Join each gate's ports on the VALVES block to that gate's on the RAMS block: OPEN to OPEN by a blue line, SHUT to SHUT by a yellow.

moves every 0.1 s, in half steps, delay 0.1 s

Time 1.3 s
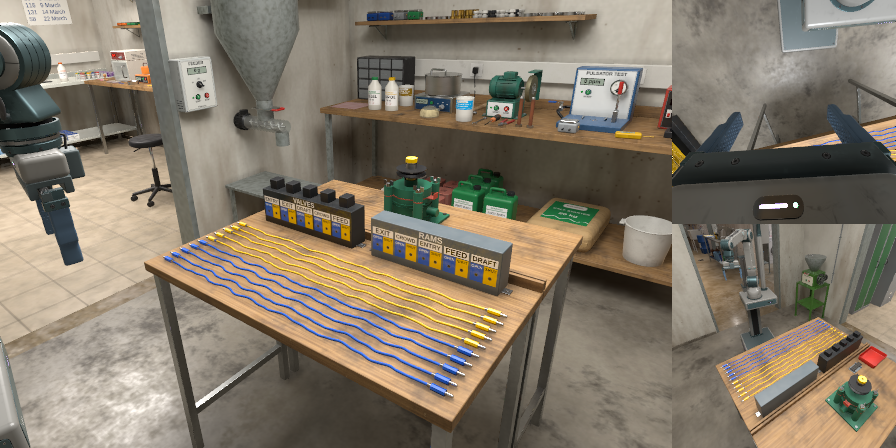C524 R409567385501600500437501577110e320504382

hold
B503500500
B510500501
B521500502
B533500504
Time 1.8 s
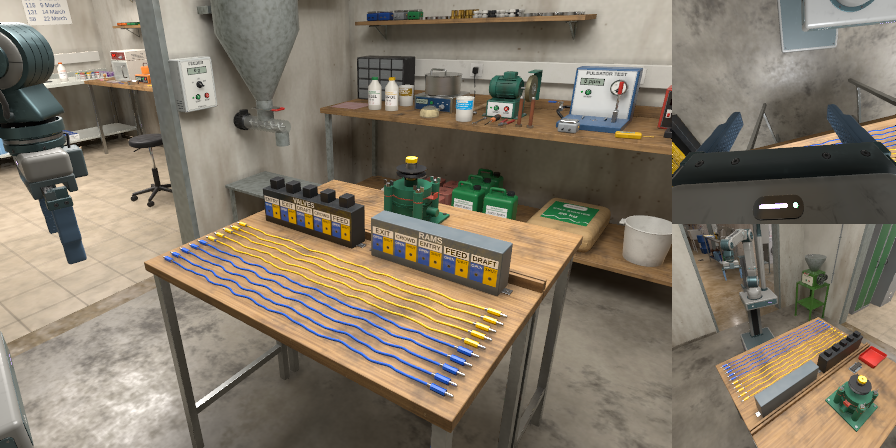C524 R410566386501600500437501577110e321504383

B543500505
B552500506
B559500507
B565501508
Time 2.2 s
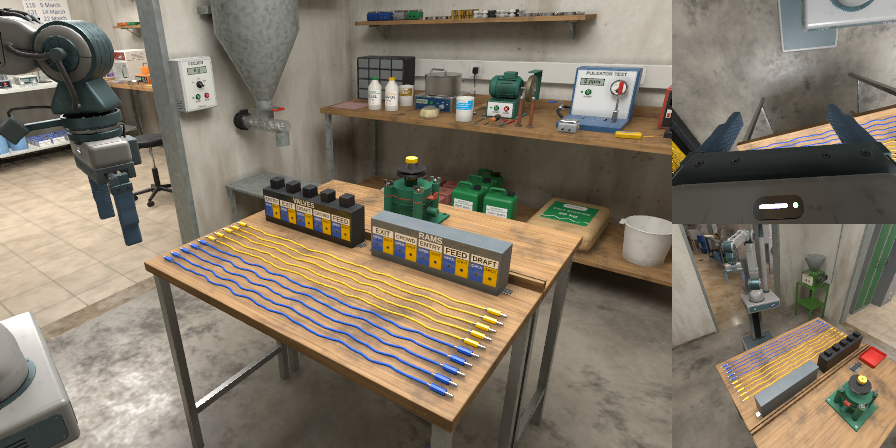C524 R425567399501600500436501576110e334504393

B568501508
B570501507
B571500505
B570500506
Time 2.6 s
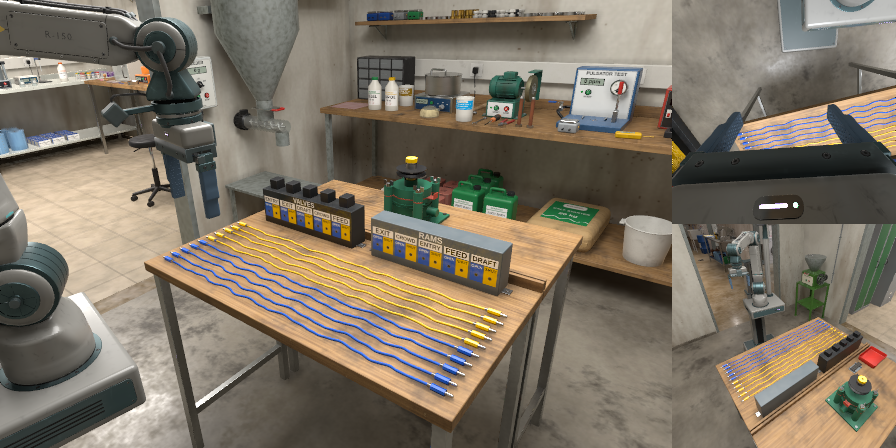C524 R446567420501600500434501575110e355504411

B567500507
B562501508
B555501507
B547500504
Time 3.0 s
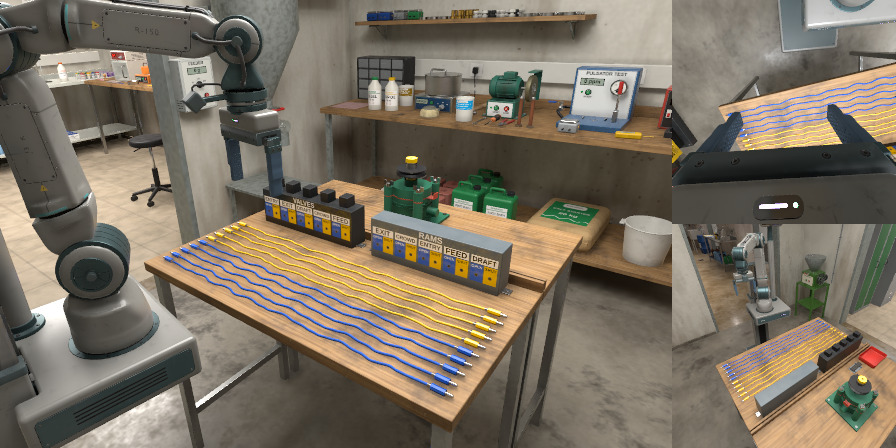C524 R466567440501600500432501574110e375504430

B537500502
B527500502
B516500502
hold
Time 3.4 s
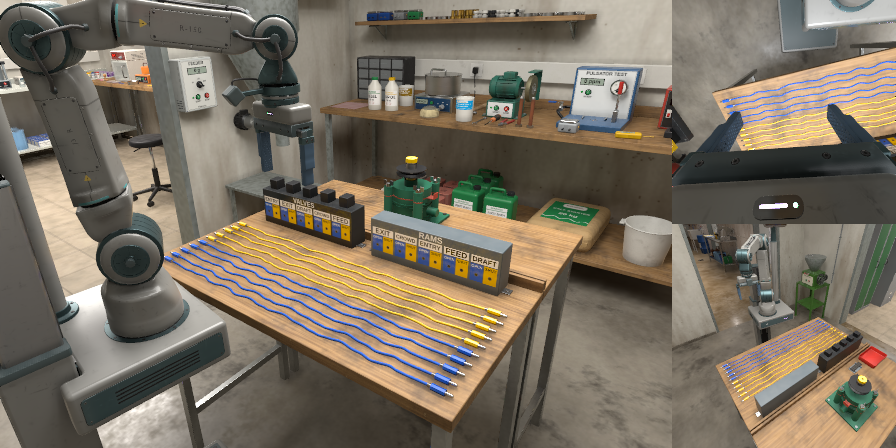C524 R477567450501600500432501573110e387504441

hold
hold
hold
hold
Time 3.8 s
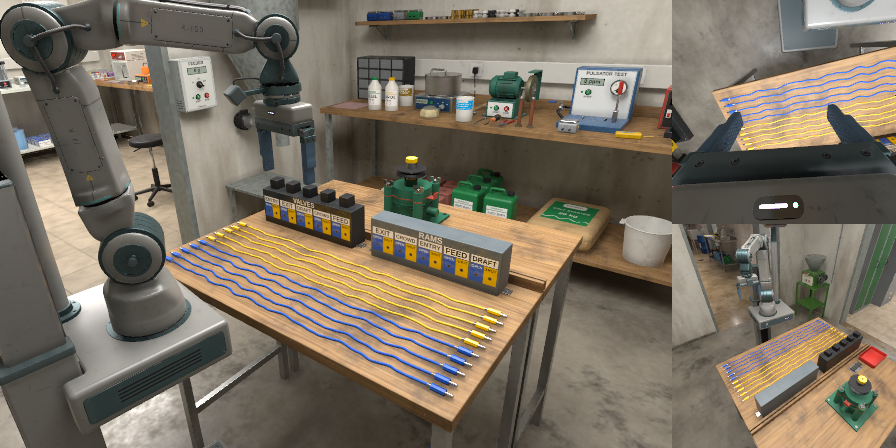C524 R477567450501600500432501573110e388504442

hold
hold
R500506500e500506500
R500520500e500520500
R500534500e500534500
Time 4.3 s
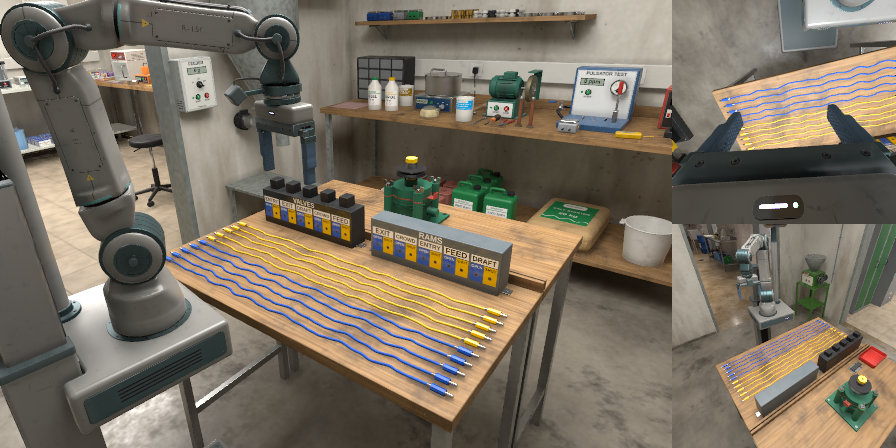C524 R477567451501600500432501573110e388505442

R500536500e500540500
R500526500e500530500
hold
hold
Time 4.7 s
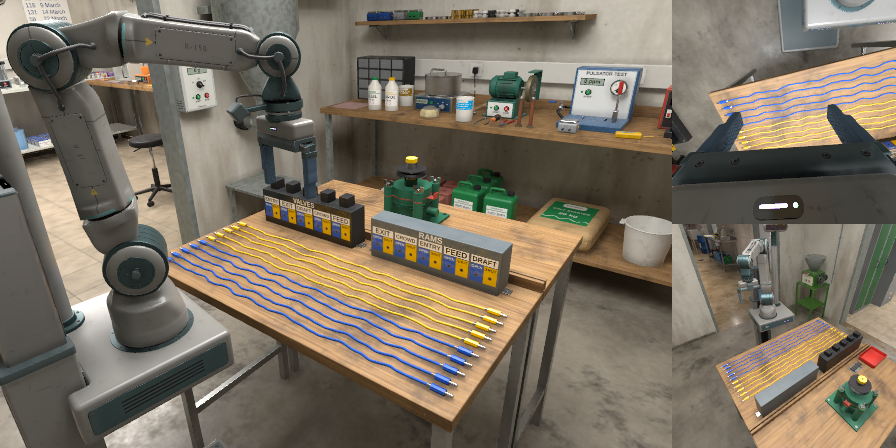C524 R477574451501600500432501573110e388512442

hold
hold
E500501
E498514
E495539
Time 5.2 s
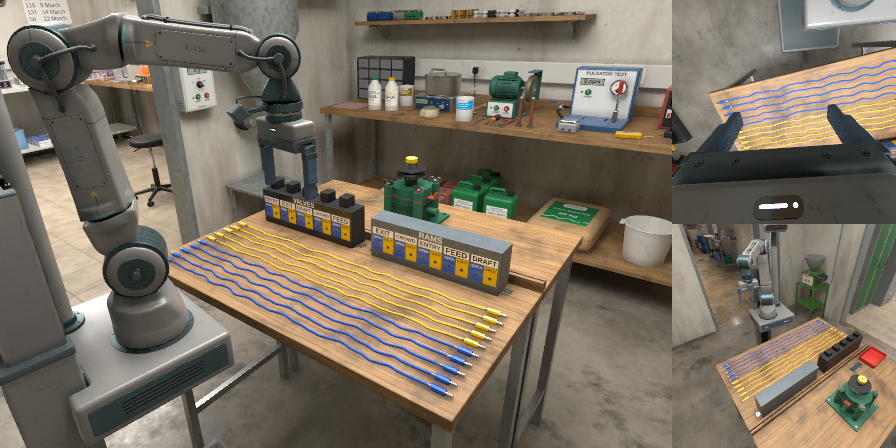C524 R477574451501600500432501573110e388512442

E492565
E491578
E492568
hold
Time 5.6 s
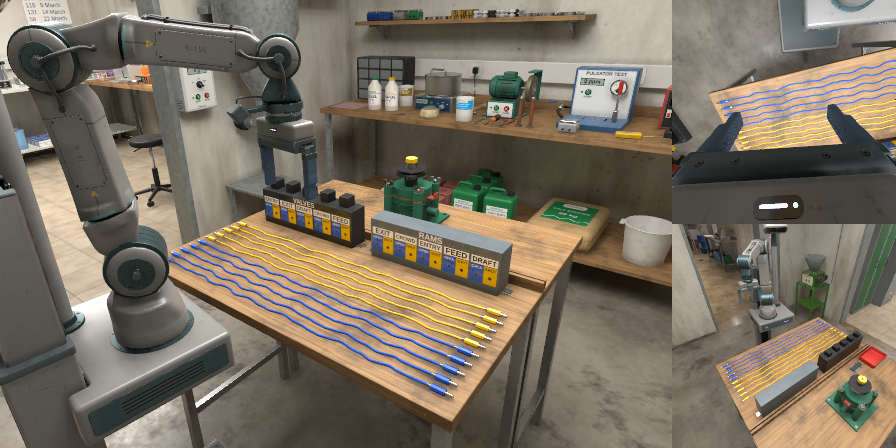C524 R477574451501600500432501573110e388512442

hold
hold
hold
hold
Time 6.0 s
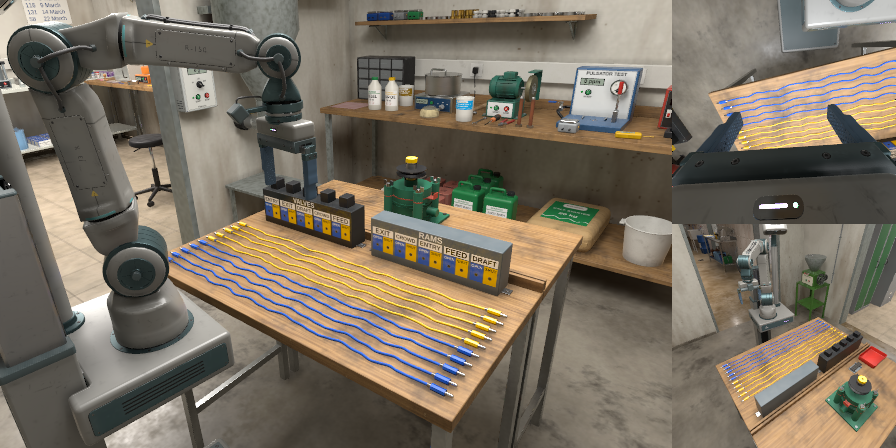C524 R477574451501600500432501573110e388512442

hold
hold
R501508526504498498492
R500516556507498492480
R500522583512496488500
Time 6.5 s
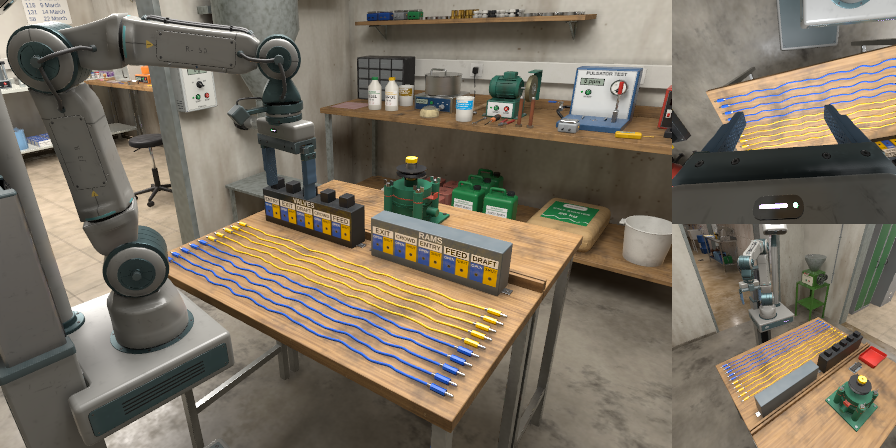C524 R477575454502600501431500573091e388512442

R499524597513494487488
R499526604515494486500
R500528607515494486487
R498528606515494486500
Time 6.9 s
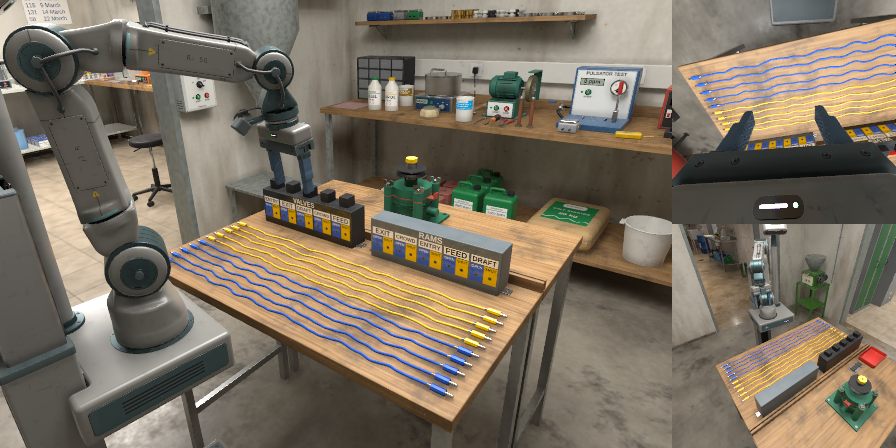C524 R477580474511599511429501570066e386512441

R499528604515494486488
R501526605515496486500
R501528605515496486488
R500528607517494487500
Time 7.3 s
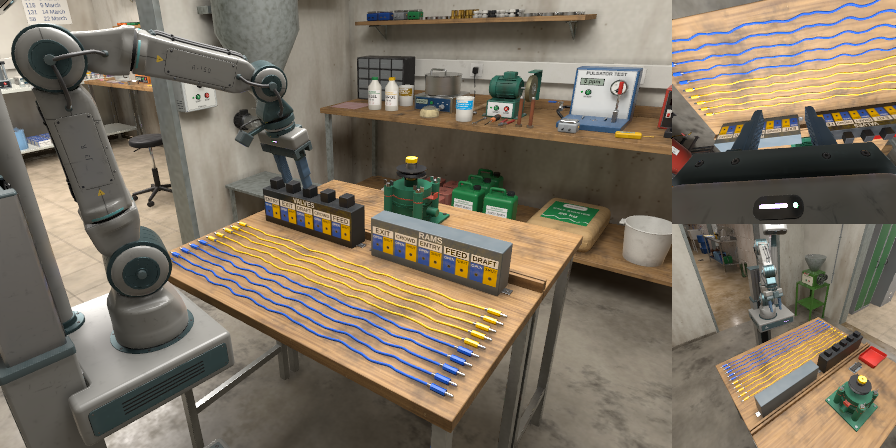C524 R477585496521596521426501567042e388512442

R500528607517494487488
R501526605517494487500
R501526600516494489493
R501522584513494489500
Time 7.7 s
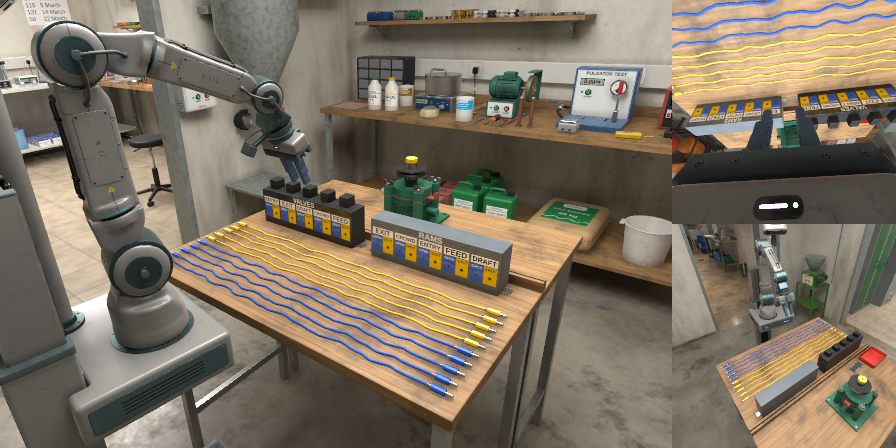C524 R476591518528590533423500564022e393511445

R501516566510496492500
R499508537506498494500
R500504512504500498500
hold
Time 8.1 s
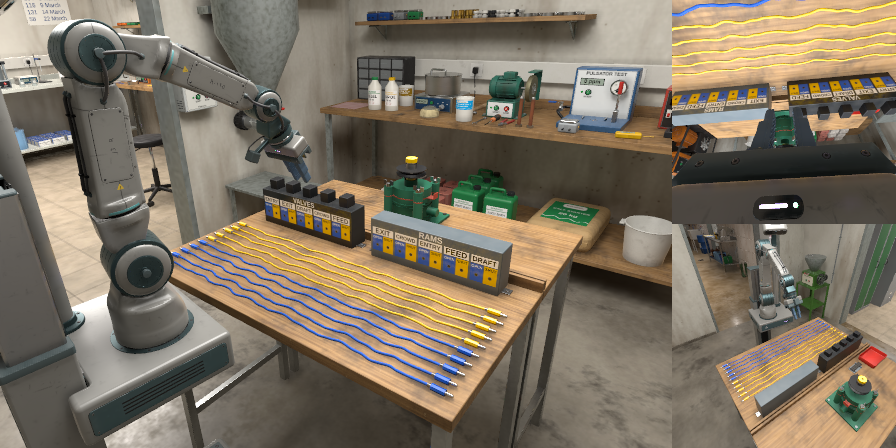C524 R476594529531587539422500563022e398511450

hold
hold
hold
R486508520500490500500
R471518541500480500500
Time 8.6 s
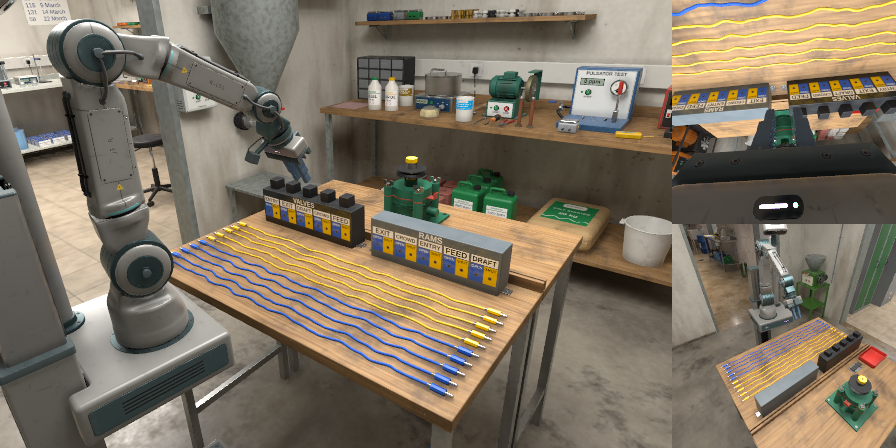C524 R476594529531587539422500563022e398511449

R456528562500470500500
R448532572500464500500
R444532576500462500500
R444532576500462500500
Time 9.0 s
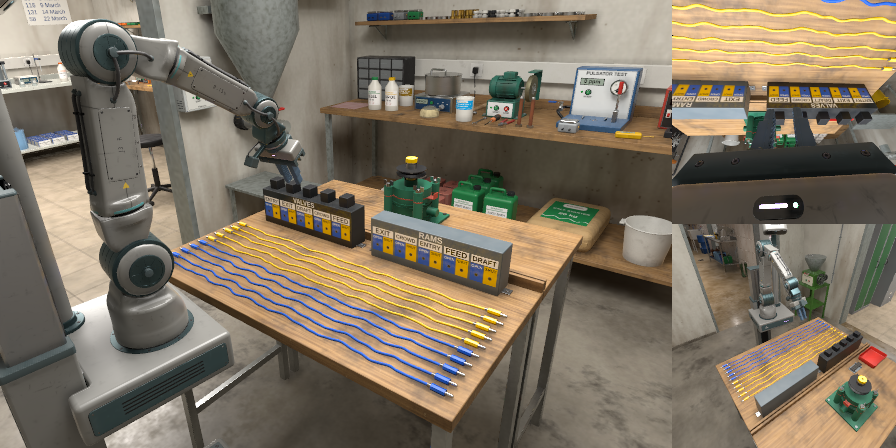C524 R468599540524587544412500547022e402511453

R442534575500462500500
R444534576502462501500
R444534576502462501500
R444532576500462500500
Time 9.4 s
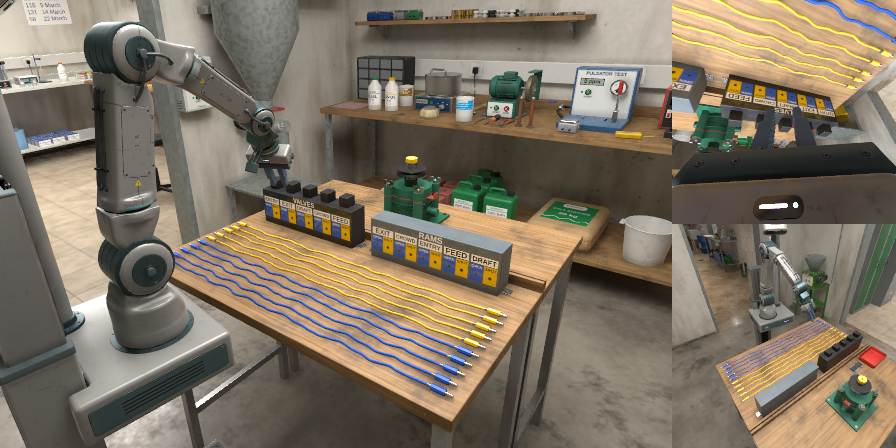C524 R457606556511587549402500521022e409513462

R444532576500462500500
R444532576500462500500
R444534576502462501500
R444534576502462501500
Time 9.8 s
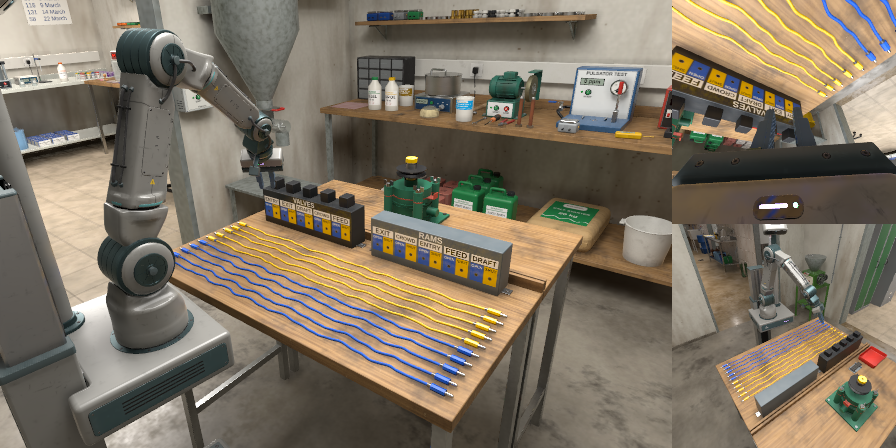C524 R445613572497587549400500494022e417516473

R444534576502462501500
R444532576500462500500
R445536574500462500500
R445540574500462500500
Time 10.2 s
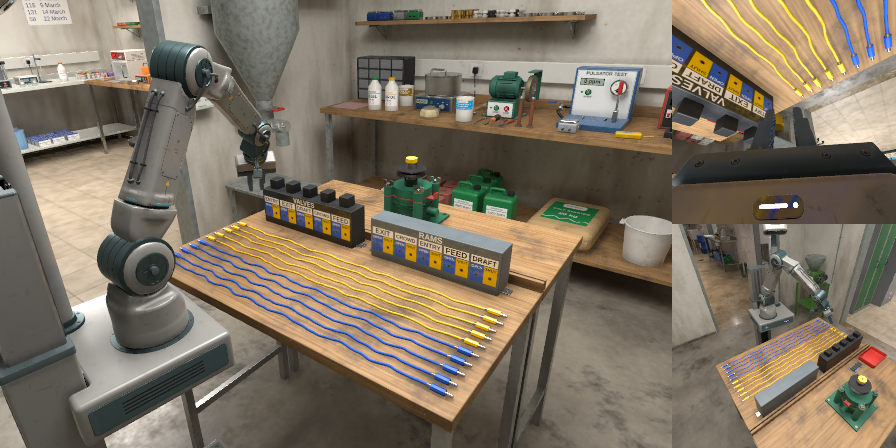C524 R433620587484587547405500467022e425523486

R449550575502464501500
R452556574502464501500
R456566571502466501500
R460572567500466500500
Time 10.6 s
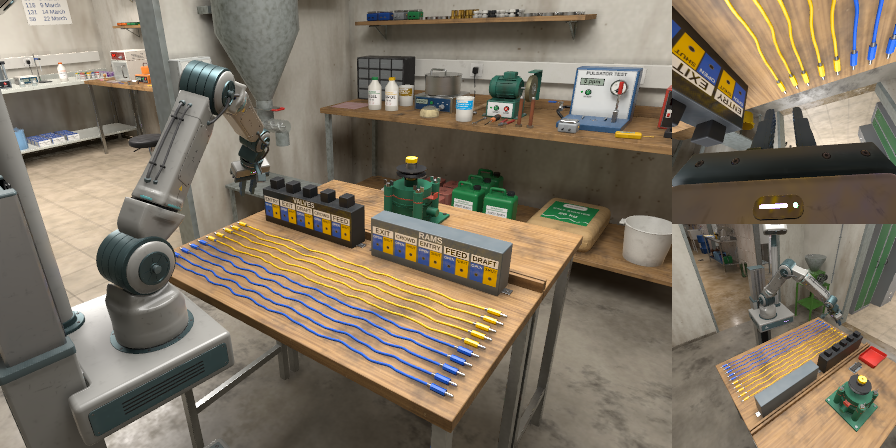C524 R423630603472587541417500444022e432535502

R466580561500468500500
R472582555502472501500
R479572543502478501500
R485556533500484500500
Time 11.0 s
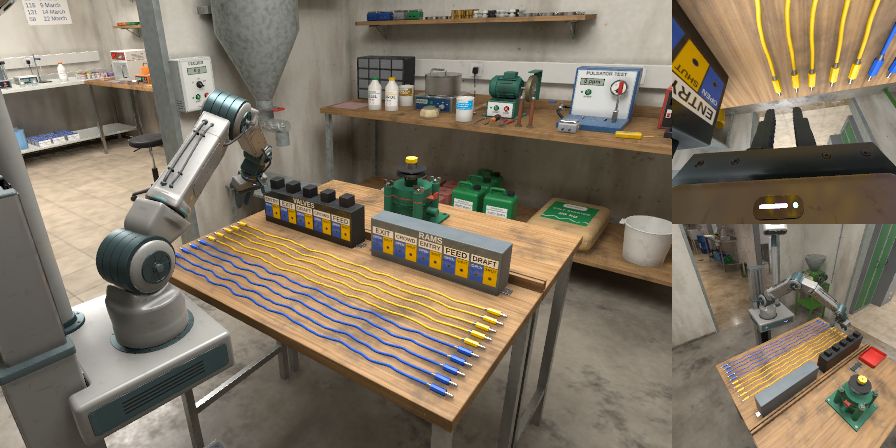C524 R415646616463587533432500426022e435553518

R494530518501492498500
hold
R500498500
hold
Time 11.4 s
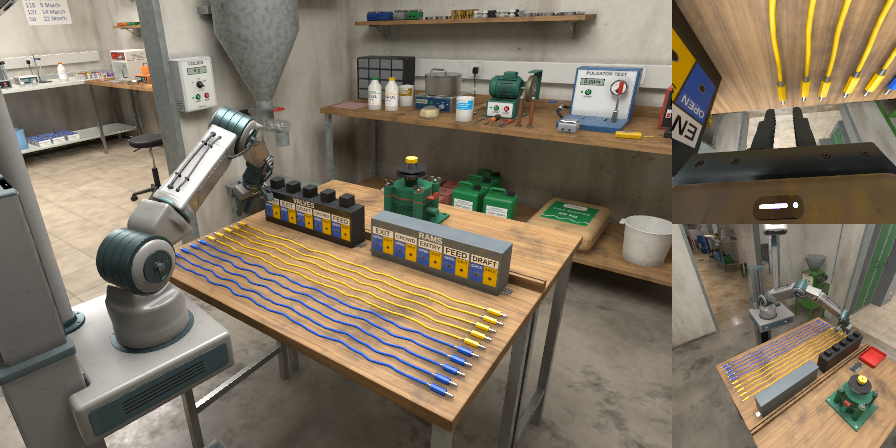C524 R413654620461587531438500421022e436562524

R500504500
R499522502
R500542504500502500500
R500552504
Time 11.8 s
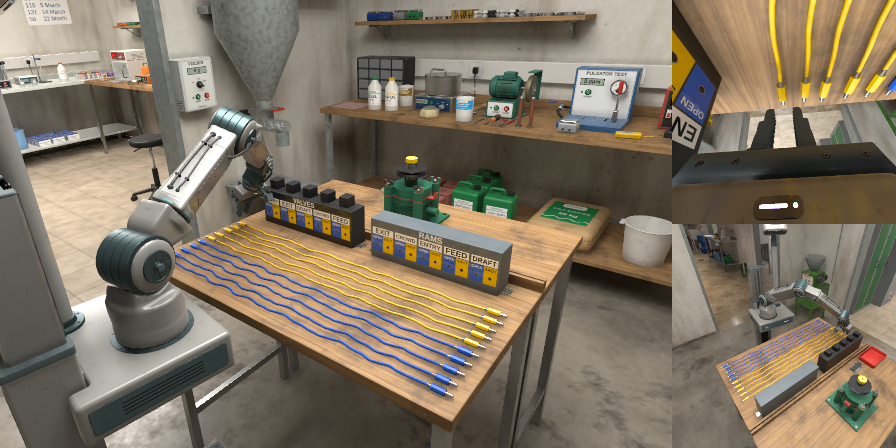C524 R413656620461587531438500422022e436562525

R501548503502502501500
R500536500
R500524500500502500500
R500510500
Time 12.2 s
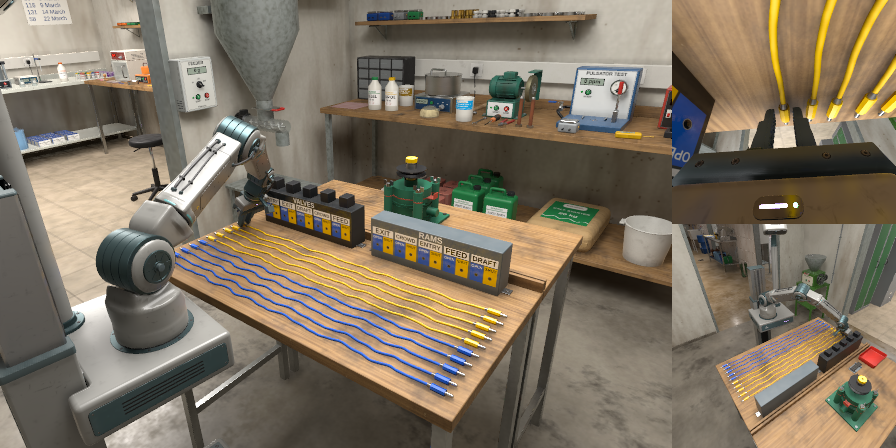C524 R413665621461586532437500422022e437568527

hold
hold
R501508498499500502478
hold
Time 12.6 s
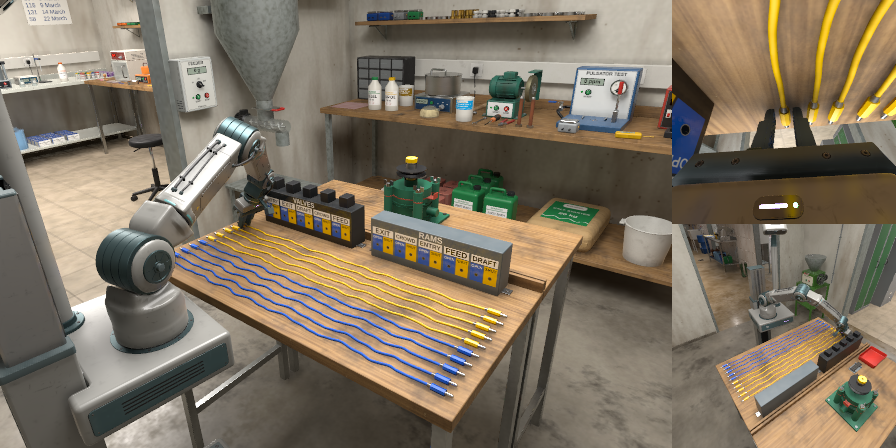C524 R413666621462586532437501423022e437569527

hold
R498508496498500499500
hold
hold
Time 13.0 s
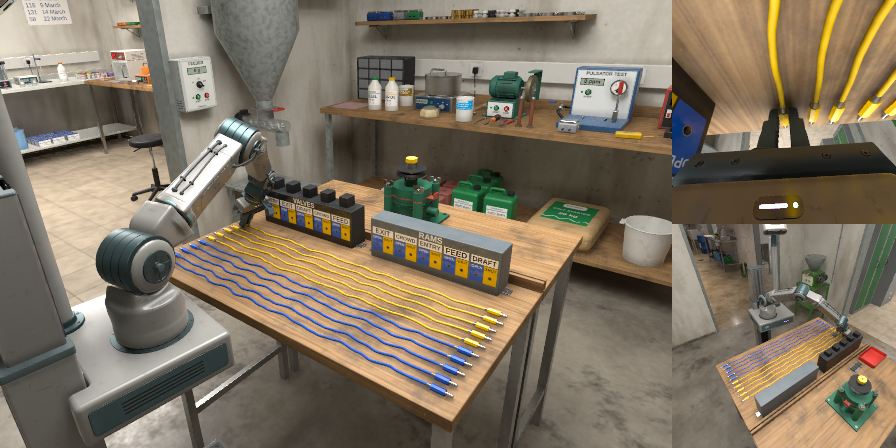C524 R413666621461586533436501423012e437569527

R501480494497502501500
R504448489497506501500
R510412487500514500500
R512398479500520500500
